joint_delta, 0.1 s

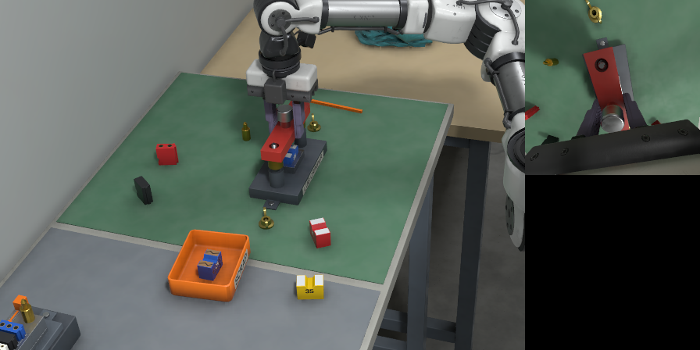R joints 70 107 -77 100 -71 100 -61, 702 -148 97, -1 0 -100, -100 -7 1, 36. Torso joints 544. Base. Camera 167 994 932, 37 -71 -59, -91 -40 -8

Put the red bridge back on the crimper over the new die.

R502500489506498488500490 B500500500
